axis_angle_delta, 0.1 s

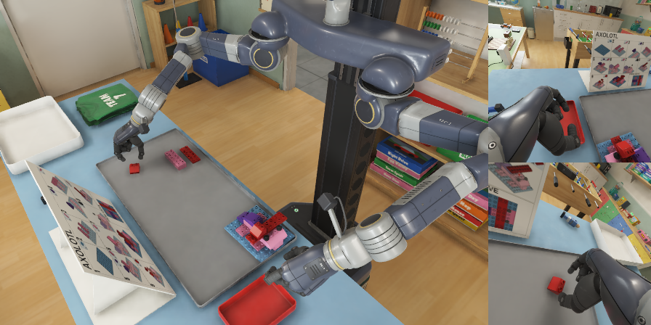R 560 -367 843, 0 1 -100, 85 -52 0, 26, tips 14 18 124, 15 75 125, 7 43 74, -10 40 66, -21 40 59. L 513 303 950, -4 -68 -73, -99 -5 10, 15, tips 17 -26 107, 17 -67 108, 6 -44 74, -10 -40 66, -22 -39 59. Base. Camera 831 625 1649, -45 -60 -67, -78 63 -4

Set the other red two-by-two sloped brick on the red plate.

right position: 0.1 0.0 -1.4; gripper: 2.6; thumb: 0.0 0.0 0.0; middle: 0.0 0.0 0.0; ring: 0.0 0.0 0.0; little: 0.0 0.0 -0.1
left gripper: 1.5; thumb: 0.0 0.1 0.0; index: 0.0 0.0 0.0; middle: 0.0 0.0 -0.1; ring: 0.0 0.0 0.0; little: 0.0 0.0 0.0
base: 0.0 0.0 0.0
